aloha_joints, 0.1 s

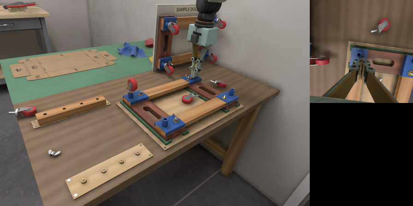R joints 21 62 66 0 52 -111, 956 -360 889, 0 0 -100, -100 0 0, 0. Torso joints 180. Base. Camera 357 417 1297, 64 -55 -54, -62 -79 7
[0.371, 1.074, 1.151, 0.001, 0.914, -1.939, 0.00, 0.180, 0.000, 0.000, 0.000]

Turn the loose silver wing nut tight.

[0.370, 1.072, 1.148, 0.001, 0.922, -1.939, 0.00, 0.180, 0.000, 0.000, 0.000]
